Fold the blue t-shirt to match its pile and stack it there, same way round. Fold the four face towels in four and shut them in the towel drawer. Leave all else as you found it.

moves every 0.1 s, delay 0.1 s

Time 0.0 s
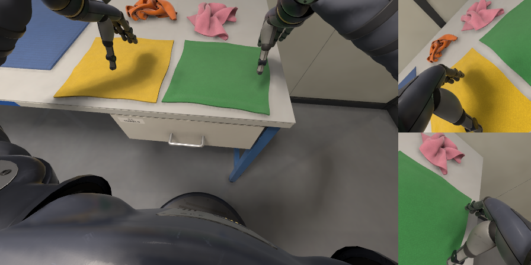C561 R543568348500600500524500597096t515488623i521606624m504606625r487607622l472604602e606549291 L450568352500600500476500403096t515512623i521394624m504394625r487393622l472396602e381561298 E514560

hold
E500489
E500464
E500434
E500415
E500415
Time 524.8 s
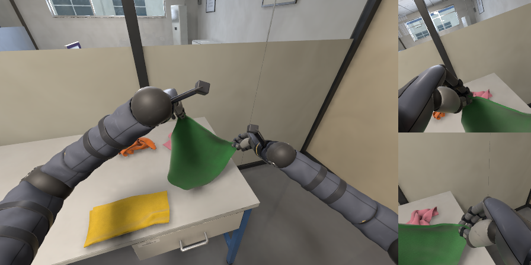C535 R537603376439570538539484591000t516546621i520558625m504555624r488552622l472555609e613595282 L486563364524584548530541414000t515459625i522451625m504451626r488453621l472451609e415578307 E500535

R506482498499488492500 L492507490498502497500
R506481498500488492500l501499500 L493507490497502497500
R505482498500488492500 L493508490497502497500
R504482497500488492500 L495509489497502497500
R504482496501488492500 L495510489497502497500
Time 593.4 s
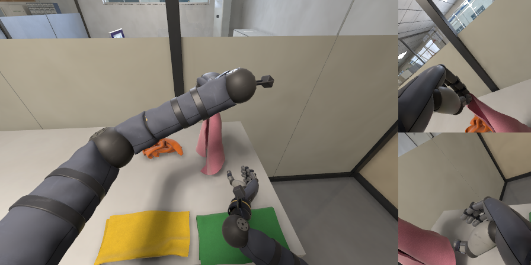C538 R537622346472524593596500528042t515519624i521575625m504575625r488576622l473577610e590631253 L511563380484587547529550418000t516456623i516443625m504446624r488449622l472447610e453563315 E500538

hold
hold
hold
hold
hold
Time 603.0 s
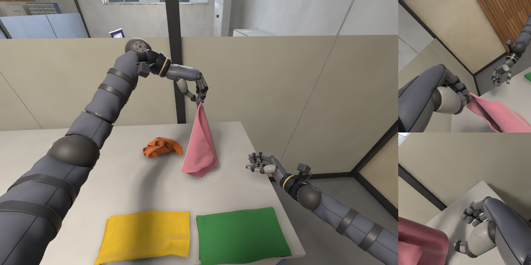C538 R554625361411524539540501591042t515519624i521575625m504575625r488576622l473577610e625602251 L501563374534594503407535492000t518455622i516443626m504447623r488449622l472447610e431567314 E500538

hold
hold
hold
hold
hold
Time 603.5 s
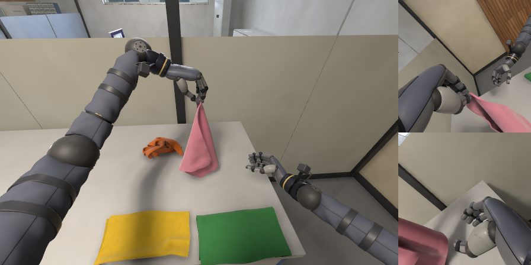C538 R554625361411524539540501591042t515519624i521575625m504575625r488576622l473577610e625602251 L501563374534594503407535492000t518455622i516443626m504447623r488449622l472447610e431567314 E500538

hold
hold
hold
hold
hold
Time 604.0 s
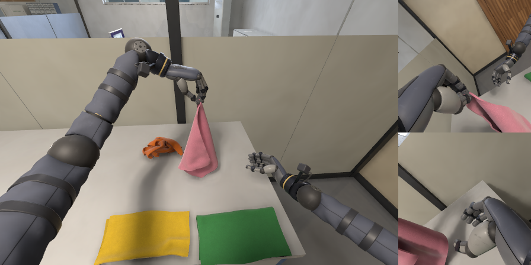C538 R554625361411524539540501591042t515519624i521575625m504575625r488576622l473577610e625602251 L501563374534594503407535492000t518455622i516443626m504447623r488449622l472447610e431567314 E500538

hold
hold
hold
hold
hold
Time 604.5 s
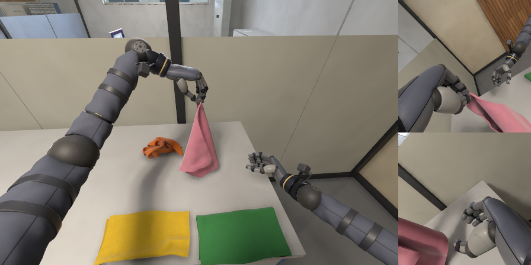C538 R554625361411524539540501591042t515519624i521575625m504575625r488576622l473577610e625602251 L501563374534594503407535492000t518455622i516443626m504447623r488449622l472447609e431567314 E500538

hold
hold
hold
hold
hold
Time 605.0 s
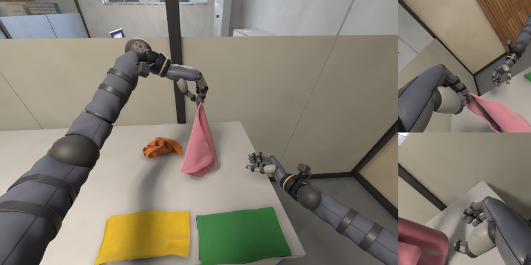C538 R554625361411524539540501591042t515519624i521575625m504575625r488576622l473577610e625602251 L501563374534594503407535492000t518455622i516443626m504447623r488449622l472447609e431567314 E500538

hold
hold
hold
hold
hold
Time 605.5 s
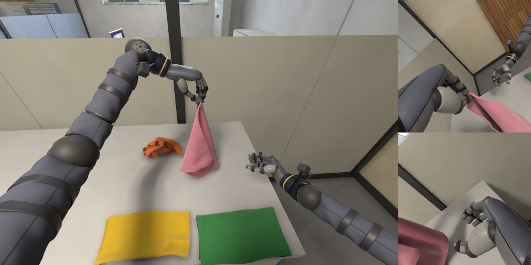C538 R554625361411524539540501591042t515519624i521575625m504575625r488576622l473577610e625602251 L501563374534594503407535492000t518455622i516443626m504447623r488449622l472447610e431567314 E500538

hold
hold
hold
hold
hold
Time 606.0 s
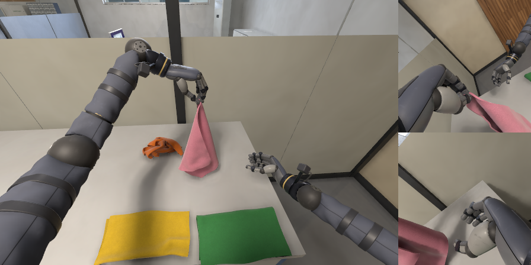C538 R554625361411524539540501591042t515519624i521575625m504575625r488576622l473577610e625602251 L501563374534594503407535492000t518455622i516443626m504447623r488449622l472447609e431567314 E500538

hold
hold
R497499500500498500500
R494498501500496500500t500501500r500499500
R491497502500494500500i500499500m500499500
